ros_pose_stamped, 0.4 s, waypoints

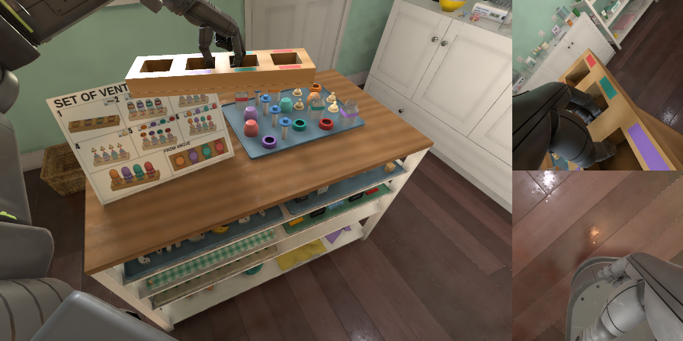R 181 -242 402, 47 69 -56, -40 -40 -83, 81, tips 13 -10 103, 18 89 104, 3 90 105, -11 90 102, -24 88 86. L 541 267 1135, 0 -1 -100, -49 87 0, 21, tips 13 -21 105, 22 -55 105, 6 -56 105, -8 -36 47, -18 -35 43. Base. Head 22 48. Camera 125 30 1365, 62 25 -74, 38 -93 0
right_pose: {position: {x: 0.1808, y: -0.2419, z: 0.4020}, orientation: {x: -0.828, y: 0.305, z: -0.116, w: 0.456}}
right_gripper: {position: 0.0806}
right_thumb: {thumb_x: 0.0126, thumb_y: -0.0104, thumb_z: 0.1033}
right_index: {index_x: 0.0177, index_y: 0.0890, index_z: 0.1043}
right_middle: {middle_x: 0.0033, middle_y: 0.0896, middle_z: 0.1053}
right_ring: {ring_x: -0.0105, ring_y: 0.0899, ring_z: 0.1022}
right_little: {little_x: -0.0237, little_y: 0.0879, little_z: 0.0857}
left_pose: {position: {x: 0.5414, y: 0.2672, z: 1.1354}, orientation: {x: 0.255, y: -0.967, z: 0.003, w: 0.003}}
left_gripper: {position: 0.0215}
left_thumb: {thumb_x: 0.0132, thumb_y: -0.0212, thumb_z: 0.1045}
left_index: {index_x: 0.0220, index_y: -0.0551, index_z: 0.1051}
left_middle: {middle_x: 0.0056, middle_y: -0.0556, middle_z: 0.1054}
left_ring: {ring_x: -0.0081, ring_y: -0.0360, ring_z: 0.0470}
left_little: {little_x: -0.0184, little_y: -0.0347, little_z: 0.0427}
base: {forward: 0.0000, left: 0.0000, turn_left: 0.000}
head: {pan: 0.386, tilt: 0.838}

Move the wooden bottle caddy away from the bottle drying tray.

right_pose: {position: {x: 0.1803, y: -0.2416, z: 0.4013}, orientation: {x: -0.830, y: 0.304, z: -0.117, w: 0.453}}
right_thumb: {thumb_x: 0.0125, thumb_y: -0.0103, thumb_z: 0.1033}
right_index: {index_x: 0.0178, index_y: 0.0890, index_z: 0.1043}
left_pose: {position: {x: 0.5414, y: 0.2676, z: 1.1353}, orientation: {x: 0.262, y: -0.965, z: 0.003, w: 0.003}}
left_gripper: {position: 0.0076}
left_thumb: {thumb_x: 0.0169, thumb_y: -0.0561, thumb_z: 0.0886}
left_index: {index_x: 0.0183, index_y: -0.0400, index_z: 0.1005}
left_middle: {middle_x: 0.0049, middle_y: -0.0380, middle_z: 0.0972}
left_ring: {ring_x: -0.0082, ring_y: -0.0358, ring_z: 0.0469}
left_little: {little_x: -0.0181, little_y: -0.0347, little_z: 0.0426}
base: {forward: 0.1033, left: -0.0797, turn_left: 0.071}
head: {pan: 0.388, tilt: 0.838}
